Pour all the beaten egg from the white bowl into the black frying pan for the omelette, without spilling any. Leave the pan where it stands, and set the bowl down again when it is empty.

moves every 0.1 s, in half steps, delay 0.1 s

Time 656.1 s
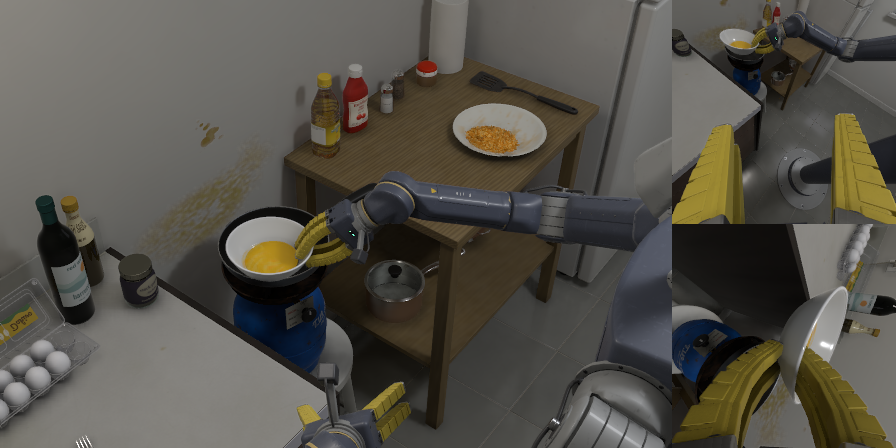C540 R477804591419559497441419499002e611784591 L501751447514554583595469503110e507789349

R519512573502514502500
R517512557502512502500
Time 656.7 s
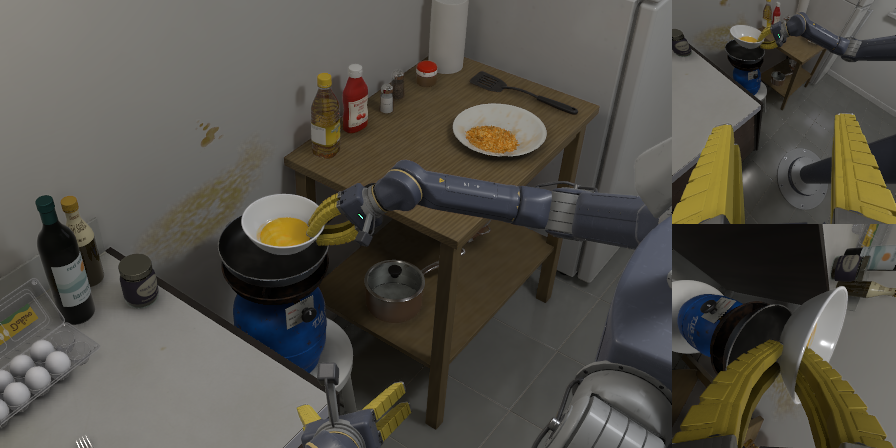C540 R482808608419559506442419505002e614783592 L501751447514554583595469504110e507789349

hold
R500498500
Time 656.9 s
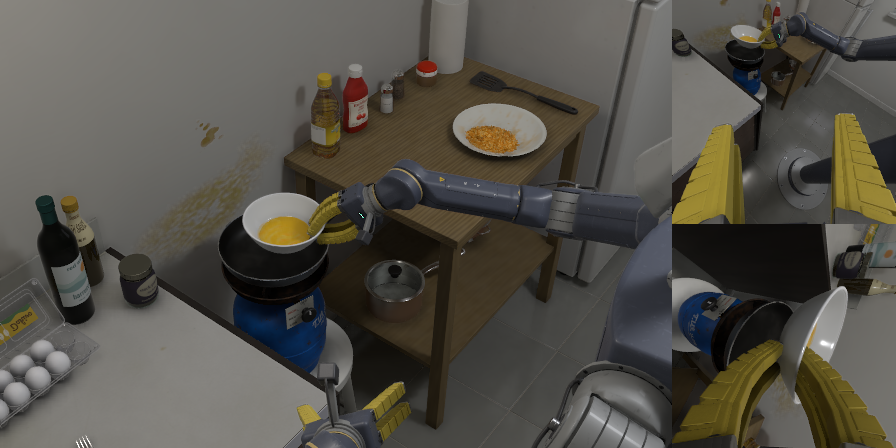C540 R482808609419559506442419505002e614783592 L501751447514554583595469504110e507789349

hold
hold
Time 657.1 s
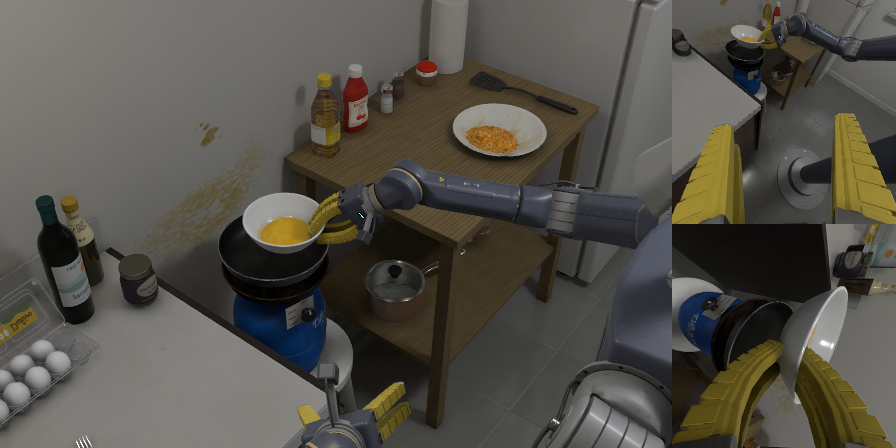C540 R482808609419559506442419505002e614783592 L501751447514554583595469504110e507789349

hold
R500498498498502500500
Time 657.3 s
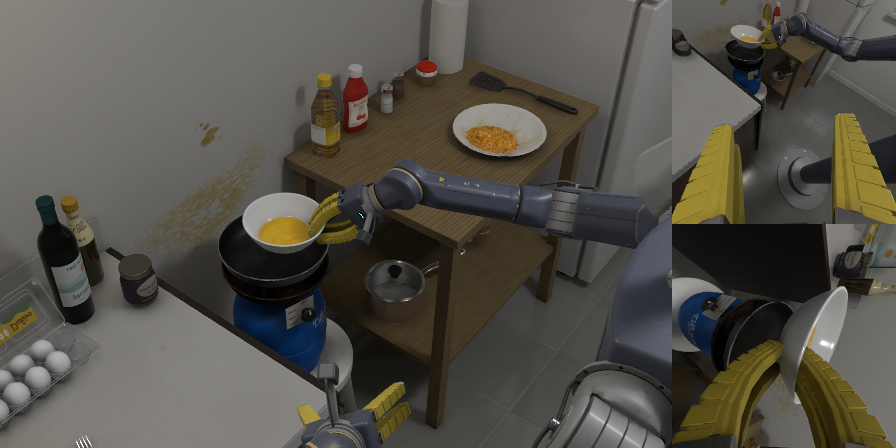C540 R482808609419559506442419505002e614783592 L501751447514554583595469504110e507789349

R500496496494504498500
R498494492488506497500
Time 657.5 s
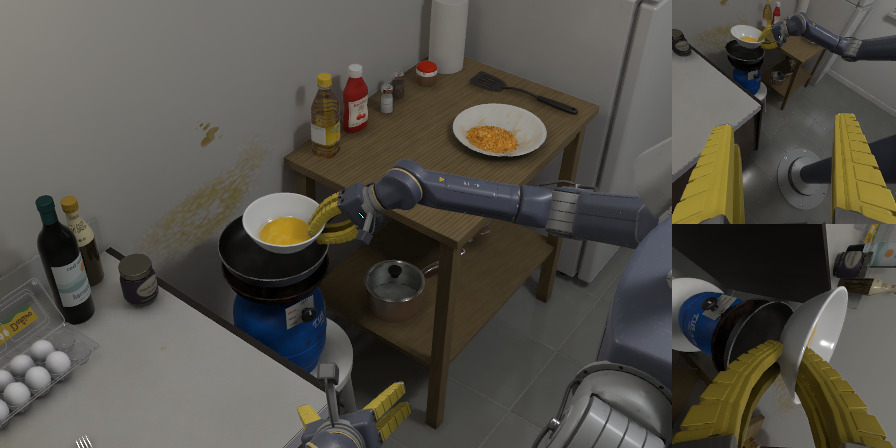C540 R482808609420559506441420506002e614783592 L501751447514554583595469504110e507789349

R496492490482508495500
R493494488476510493500
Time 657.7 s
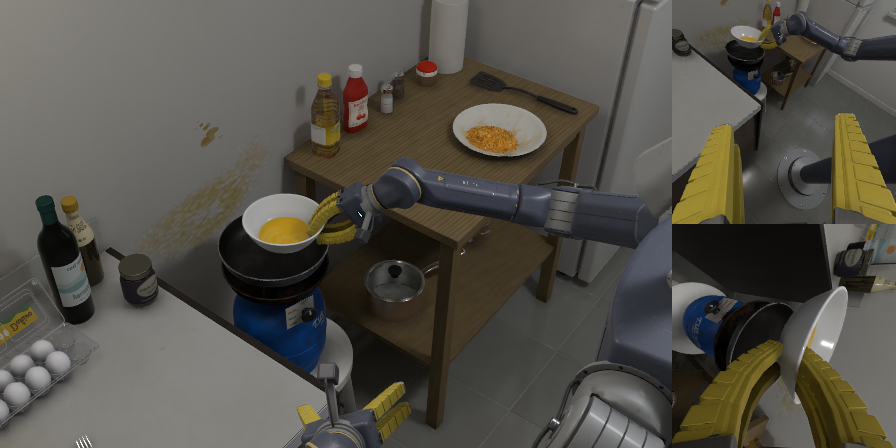C540 R481808608421561505440421512002e612782593 L501751447514554583595469504110e507789349

R491496488470512493500
R489502488466514493500
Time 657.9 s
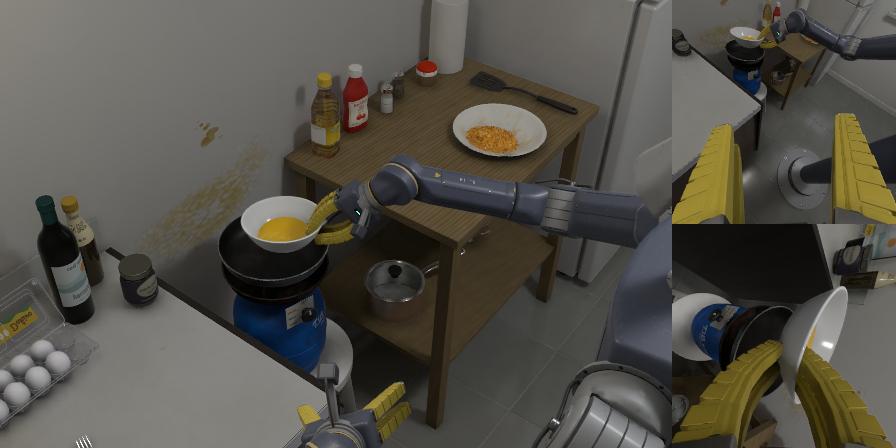C540 R481807607423564502438425522002e610782592 L501751447514554583595469504110e507789349

R488506493464514494500
R488510495466512493500
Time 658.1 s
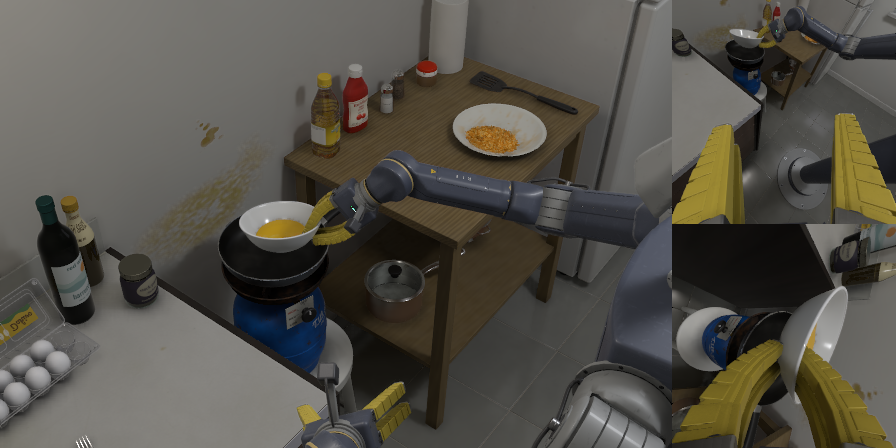C540 R479808606425566497437431535002e607781592 L501751447514554583595469504110e507789349

R488510497468512495500
R490510498470512495500e473504485
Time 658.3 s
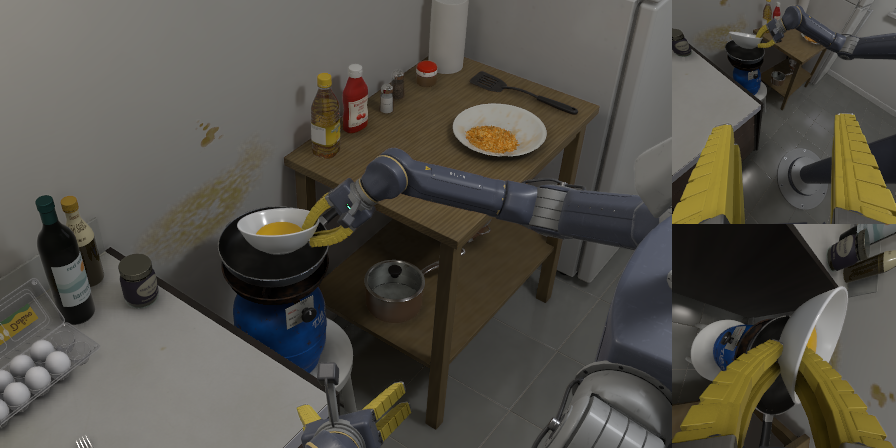C540 R478809605427568492437438546002e604781591 L501751447514554583595469504110e507789349

R490510500474510497500
R490506502480508499500
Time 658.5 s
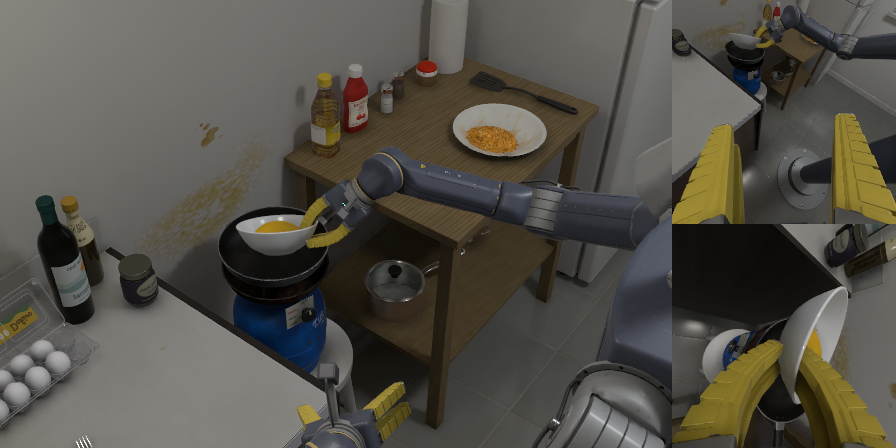C540 R476810605428568486438446557002e601782589 L501751447514554583595469504110e507789349

R492504502482508499500
R492502502482508499500
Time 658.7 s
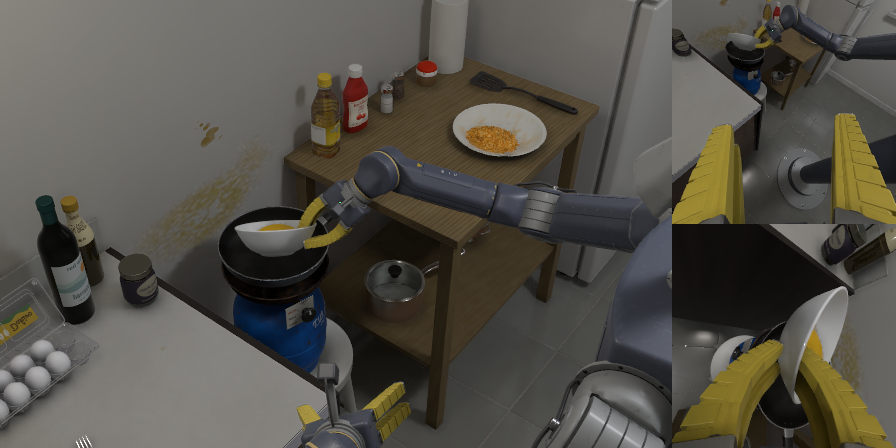C540 R476811605428568484439450561002e599781589 L501751447514554583595469504110e507789349

R494502504482508501500
R494502504482506501500
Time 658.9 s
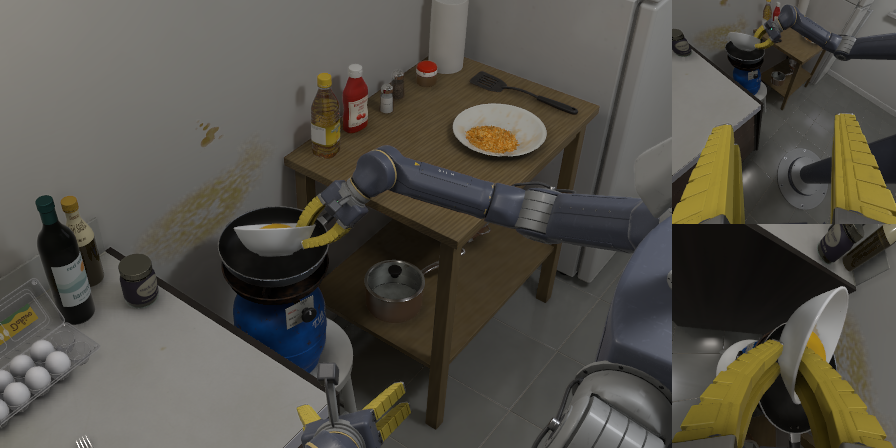C540 R475811606429567482440455566002e598781588 L501751447514554583595469504110e507789349

R492502502482506501500
R490498500482508501500
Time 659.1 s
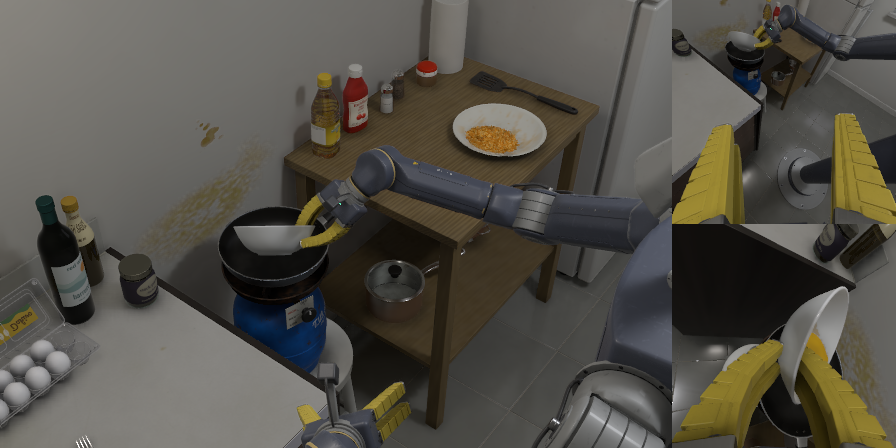C540 R474812606428566478442460571002e596781587 L501751447514554583595469504110e507789349

R492498502484508501500
R492496502484506501500
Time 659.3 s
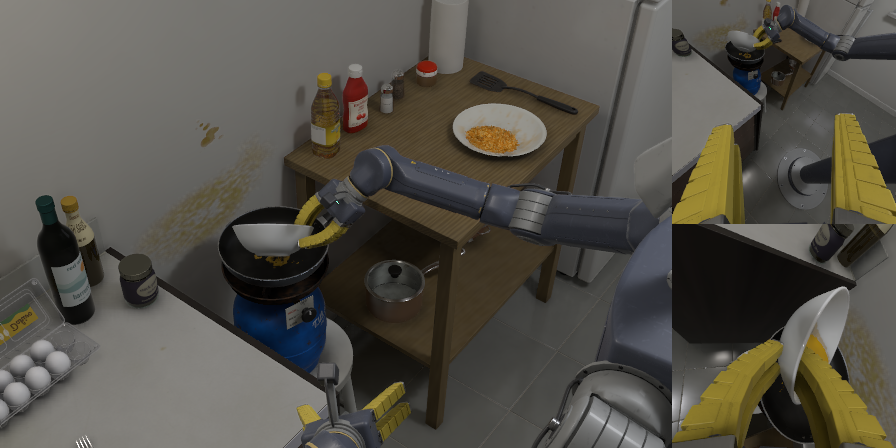C540 R473812606428565476444465575002e595781587 L501751447514554583595469504110e507789349

R490496502482506501500
R490496500482508501500
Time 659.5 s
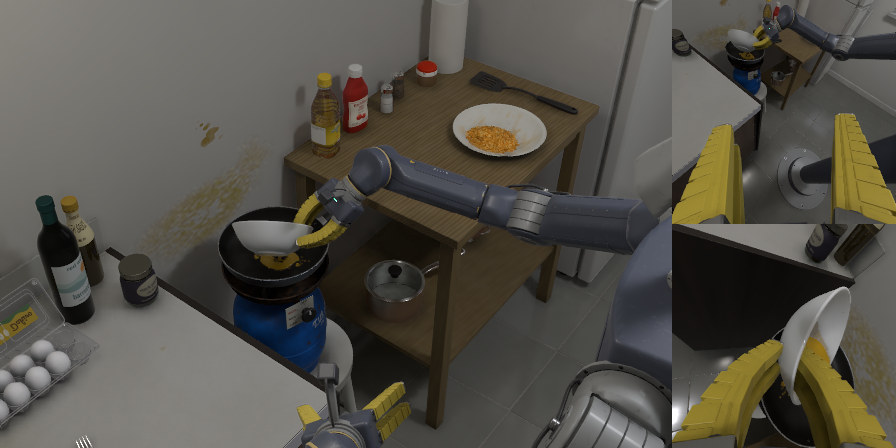C540 R472812606427563474445470578002e593780586 L501751447514554583595469504110e507789349

R492496502482508501500
R492494502482506503500
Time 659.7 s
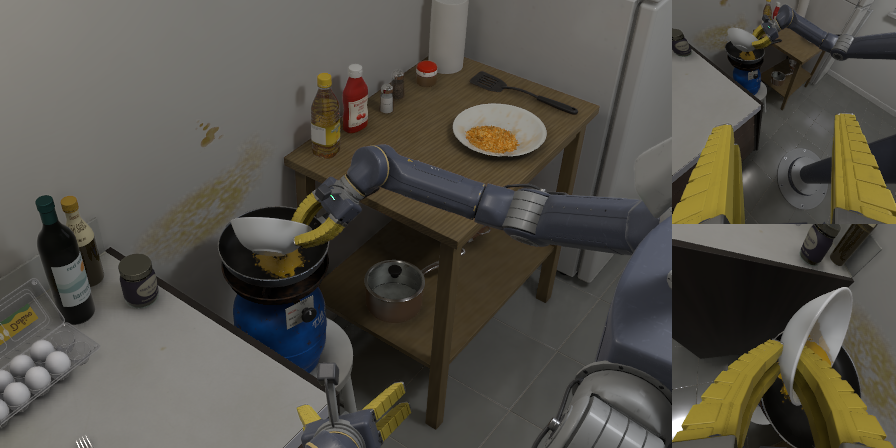C540 R471811606427562471448476582002e592780586 L501751447514554583595469504110e507789349

R490492502480506503500
R488490503480508501500
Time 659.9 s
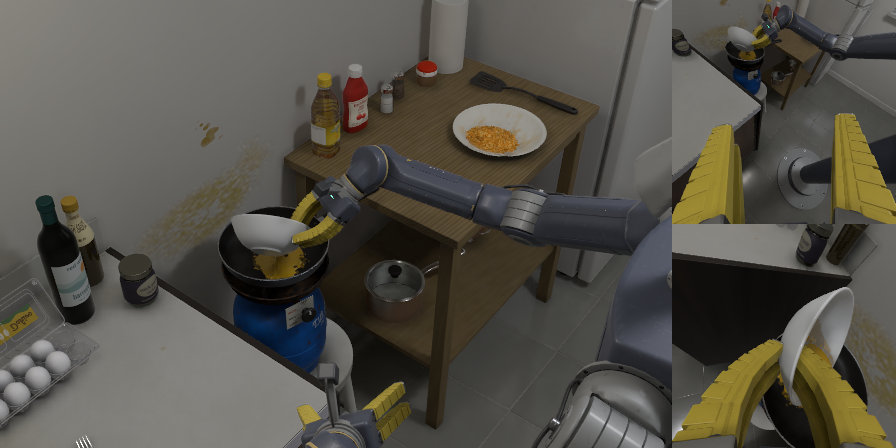C540 R470811607426559468449481584002e590780585 L501751447514554583595469504110e507789349

R490490504480508501500
R490490504476510503500
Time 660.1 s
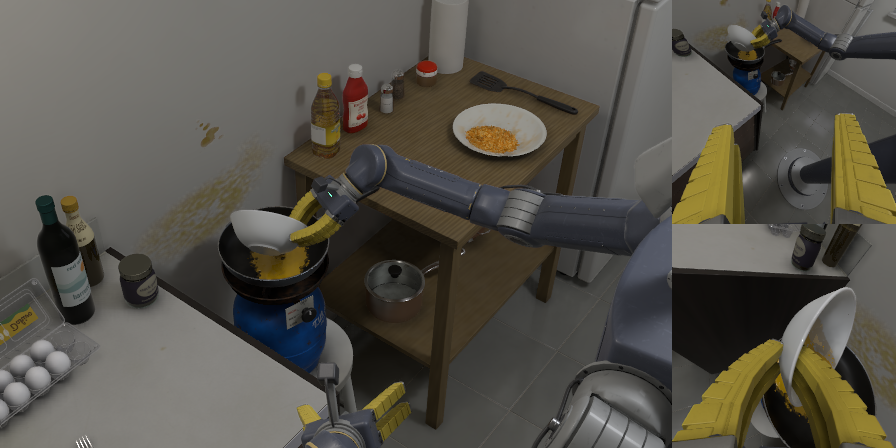C540 R469810607425557466452488587002e588779584 L501751447514554583595469504110e507789349

R490490506474510505500
R488486507470510505500
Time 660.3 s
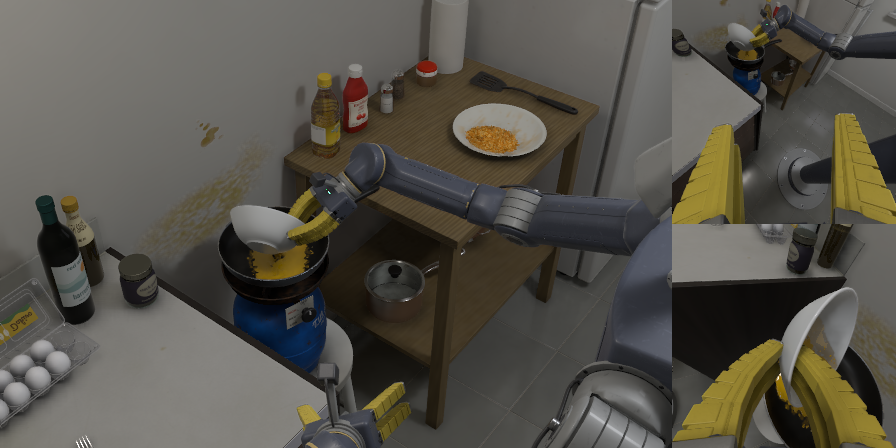C540 R468809607423553464455496589001e587779584 L501751447514554583595469504110e507789349

R488482509468512505500
R489482513466514505500
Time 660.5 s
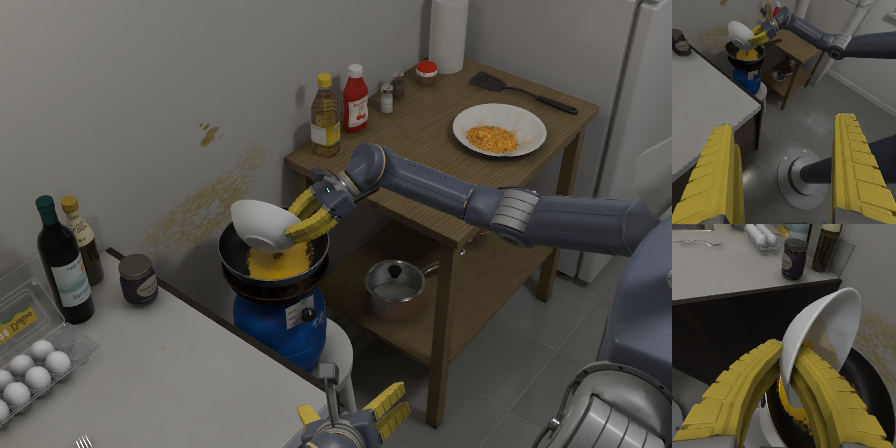C540 R467808608421547461458505591001e585778583 L501751447514554583595469504110e507789349

R491482514466514507500
R493482514464514510500
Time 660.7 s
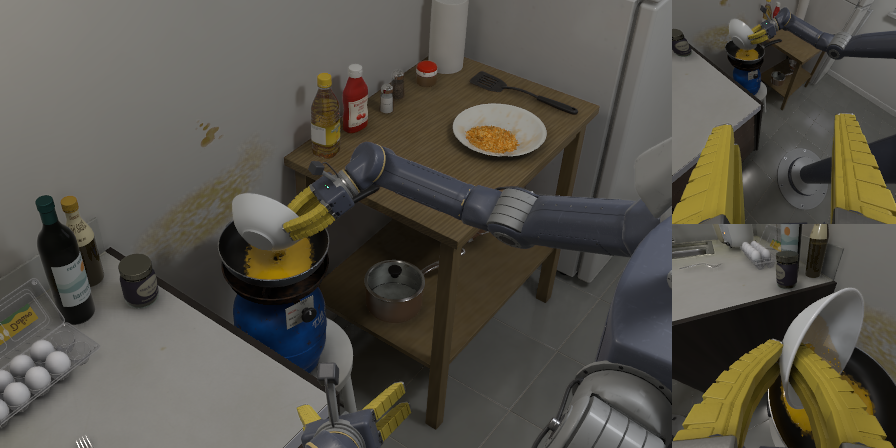C540 R466806610418541460463516591001e583777582 L501751447514554583595469504110e507789349

R495484514464514510500
R497484514464512510500
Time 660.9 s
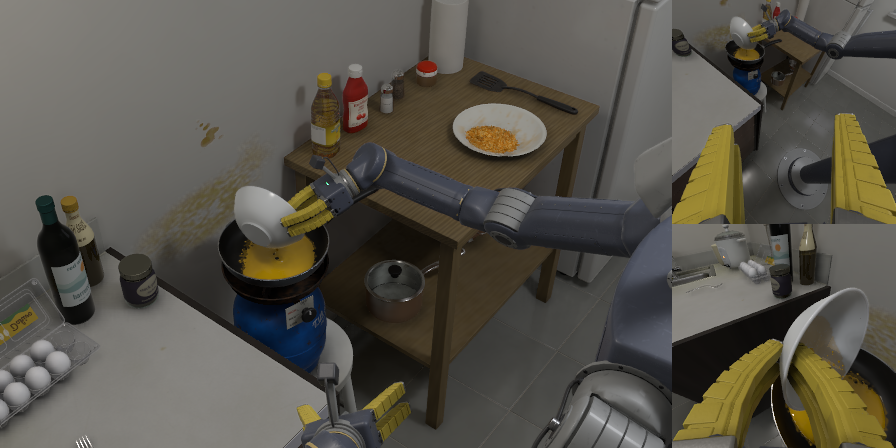C540 R465804611415532459467527590001e582778581 L501751447514554583595469504110e507789349

R497484514466512509500
R499486512472512509500
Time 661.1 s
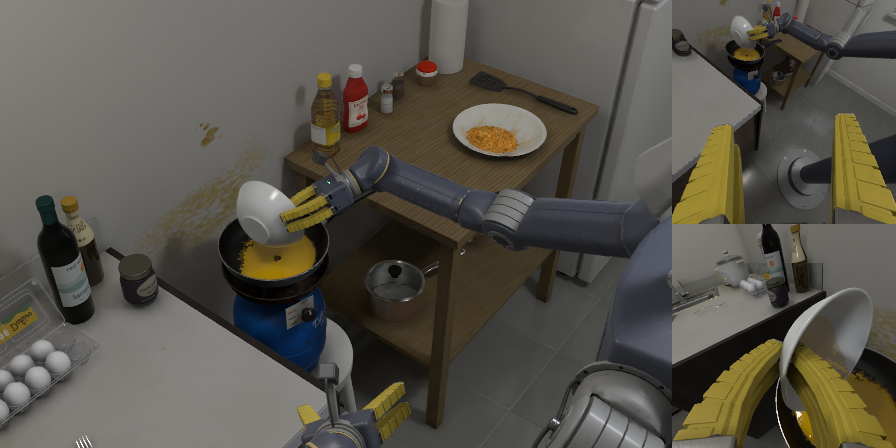C540 R465802613412524459470538587001e581778581 L501751447514554583595469504110e507789349

R500492510478510509500
R500494508486506507500
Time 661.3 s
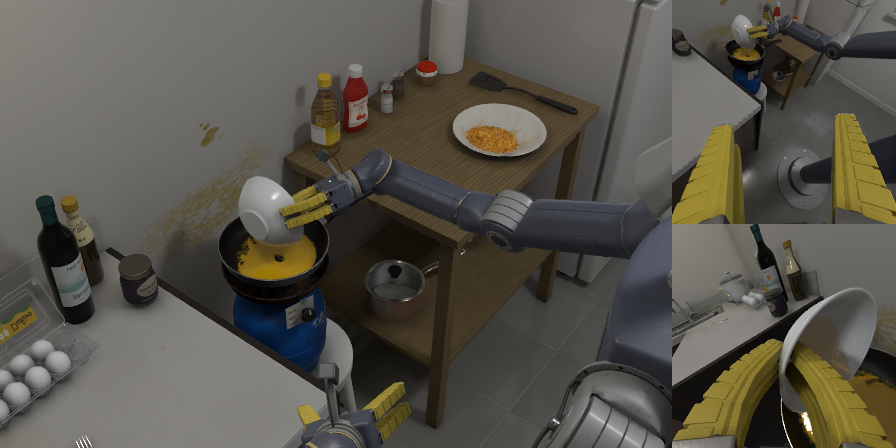C540 R465801614410518461472546584001e581779580 L501751447514554583595469504110e507789349

R498494504490504504500e494504492
Re494504492
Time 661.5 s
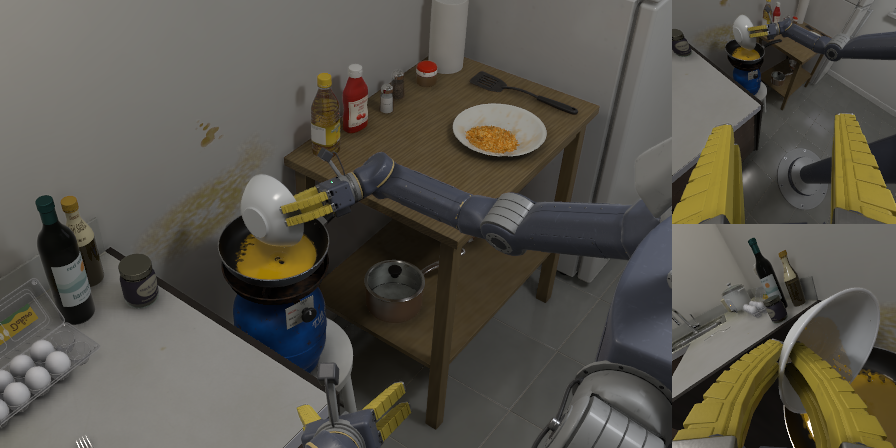C540 R465801615409514462473549583001e581779579 L501751447514554583595469504110e507789349

hold
hold
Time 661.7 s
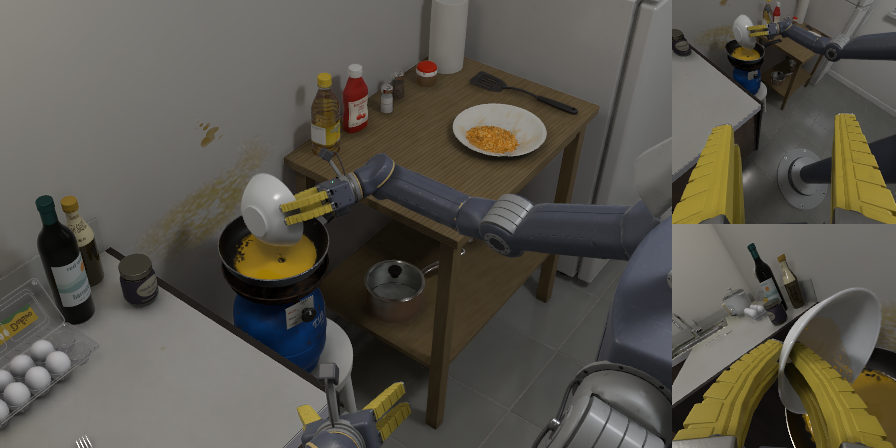C540 R464800615408513462473550582001e580779578 L501751447514554583595469504110e507789349

hold
hold
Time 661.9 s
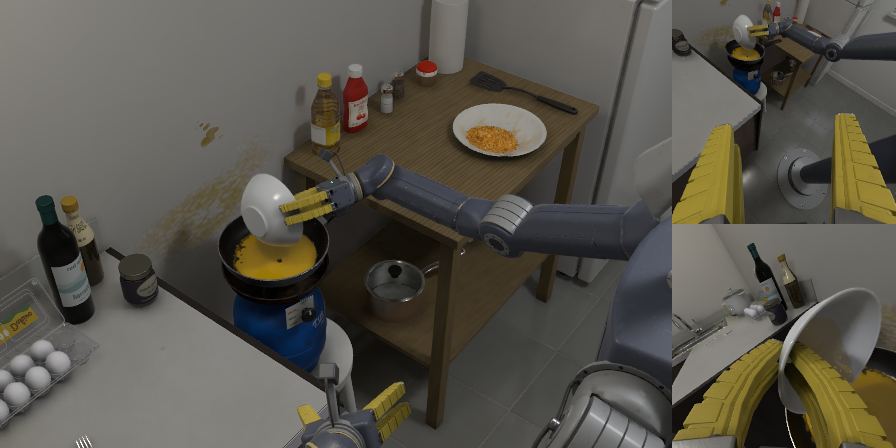C540 R464800615408513462473550582001e580779578 L501751447514554583595469504110e507789349

hold
hold
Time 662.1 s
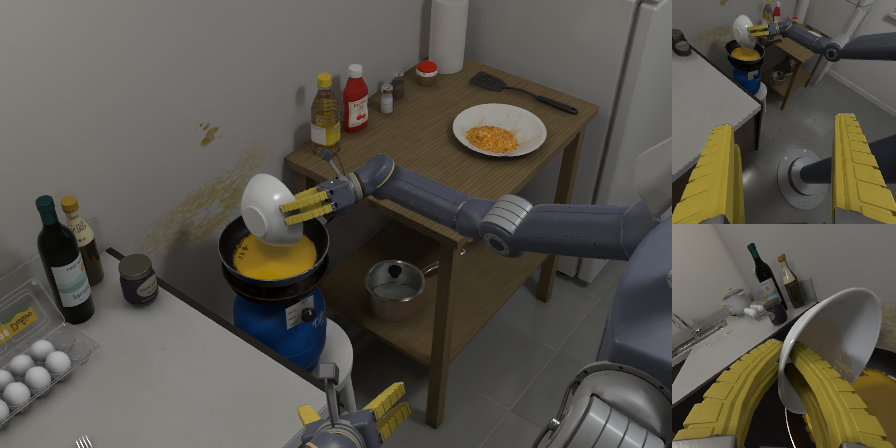C540 R464800615408513462473550582001e580779578 L501751447514554583595469504110e507789349

hold
hold
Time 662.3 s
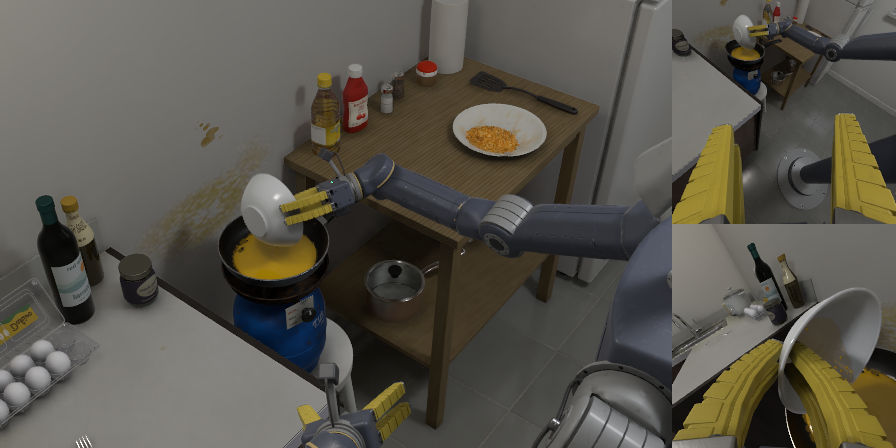C540 R464800615408513462473550582001e580779578 L501751447514554583595469504110e507789349

hold
hold
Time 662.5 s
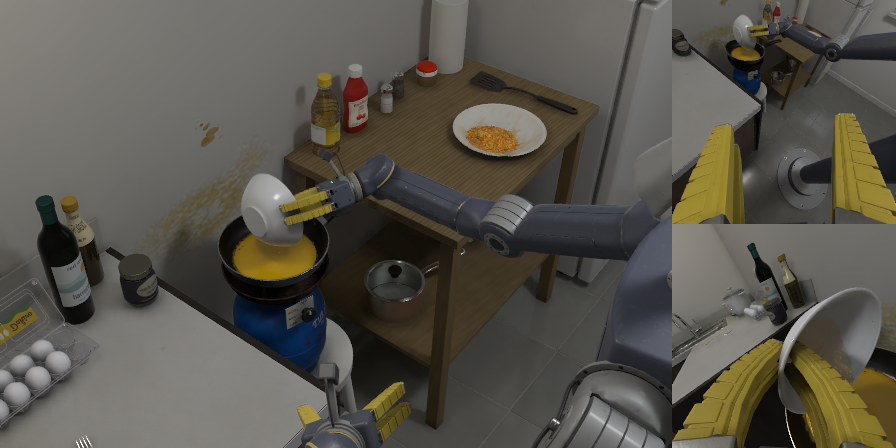C540 R464800615408513462473550582001e580779578 L501751447514554583595469504110e507789349

hold
hold
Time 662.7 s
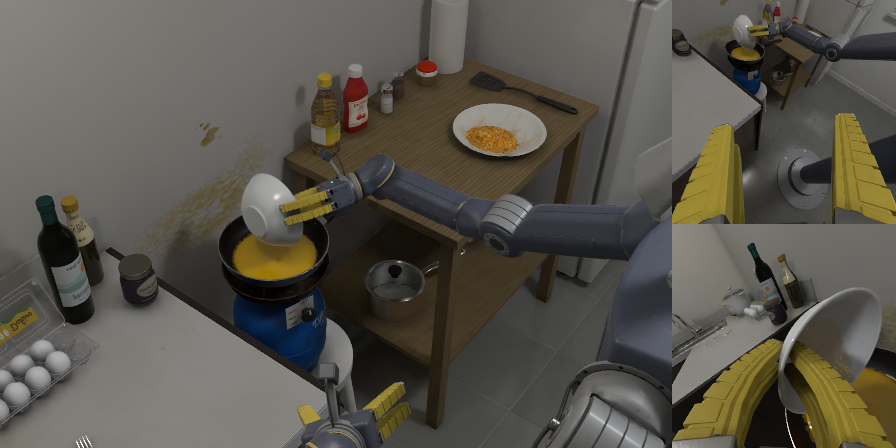C540 R464800615408513462473550582001e580779579 L501751447514554583595469504110e507789349

hold
hold
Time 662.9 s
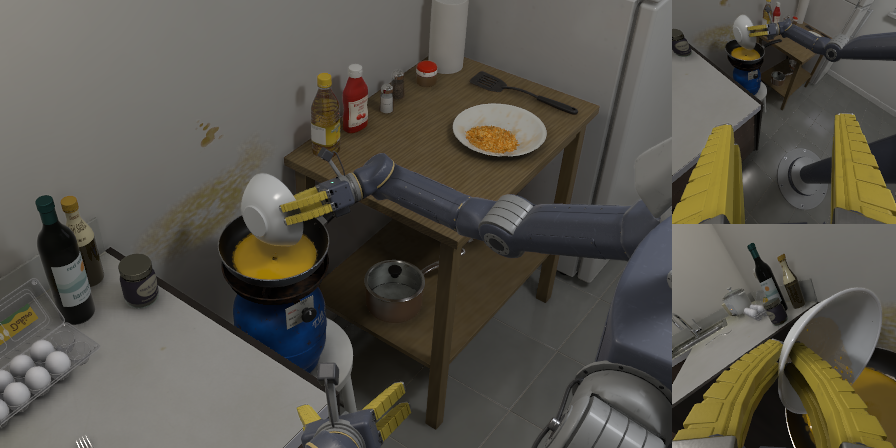C540 R464800615408513462473550582001e580779579 L501751447514554583595469504110e507789349

hold
hold
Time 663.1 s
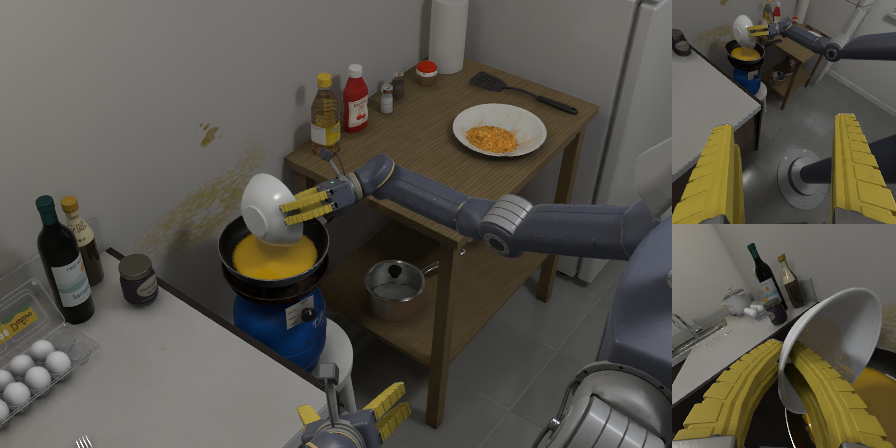C540 R464800615408513462473550582001e580779579 L501751447514554583595469504110e507789349

hold
hold
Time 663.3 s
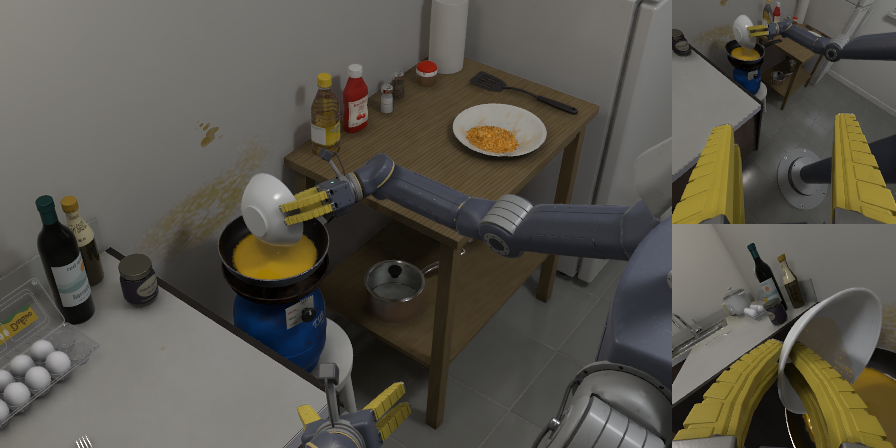C540 R464800615408513462473550582001e580779579 L501751447514554583595469504110e507789349

hold
hold
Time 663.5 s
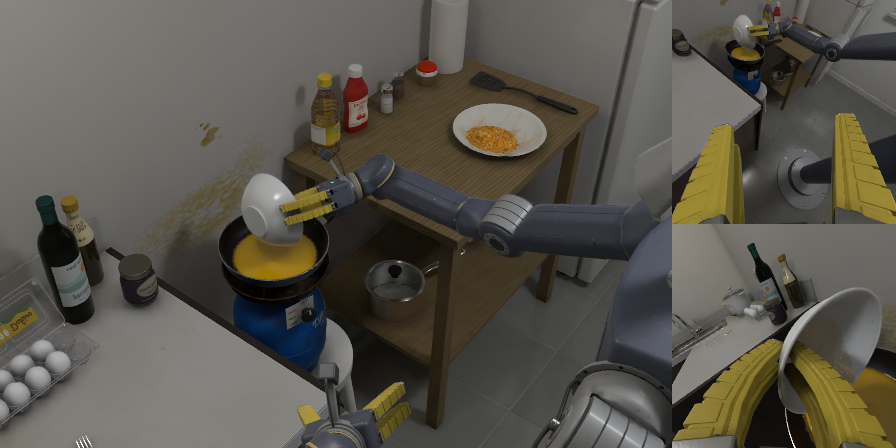C540 R464800615408513462473550582001e580779579 L501751447514554583595469504110e507789349

hold
hold
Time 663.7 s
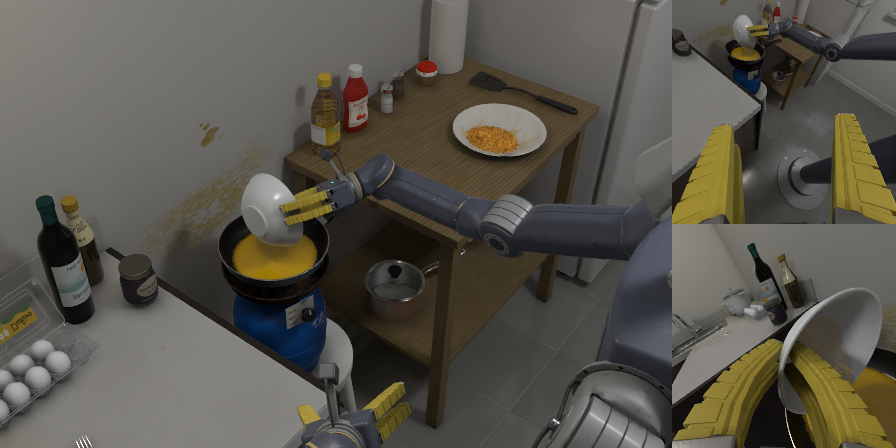C540 R464800615408513462473550582001e580779579 L501751447514554583595469504110e507789349

hold
hold
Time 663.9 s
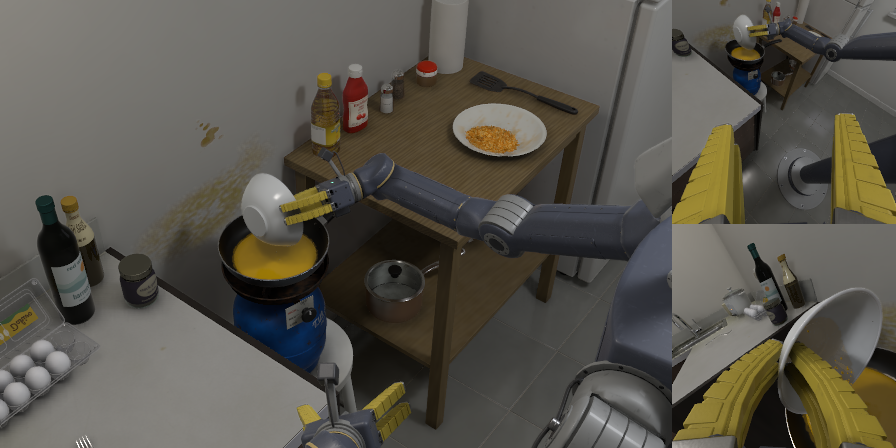C540 R464800615408513462473550582001e580779579 L501751447514554583595469504110e507789349

hold
hold
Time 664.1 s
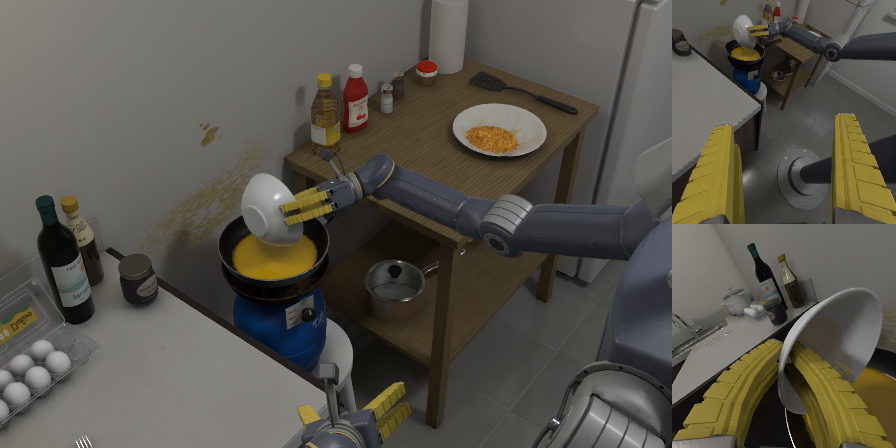C540 R464800615408513462473550582001e580779579 L501751447514554583595469504110e507789349

hold
hold
